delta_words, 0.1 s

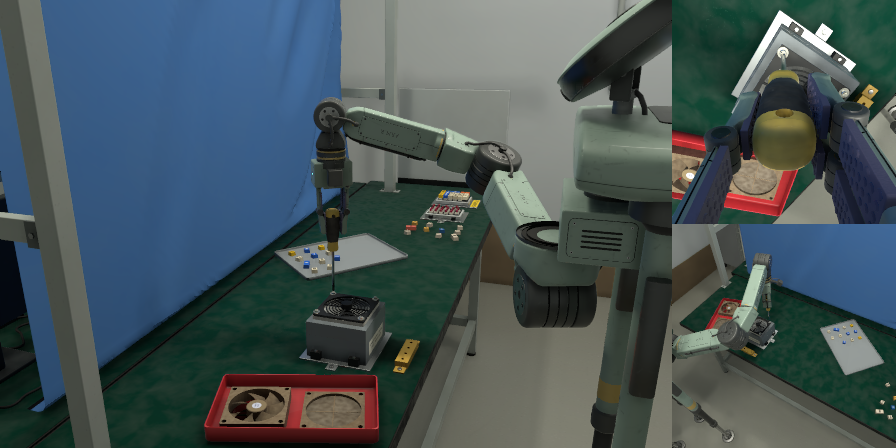R -16 439 1326, 0 100 0, 98 0 21, 30. Base. Camera 712, -1 31 95, 100 2 0

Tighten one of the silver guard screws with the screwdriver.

R away 1 ccw 30 close 9 B500500500
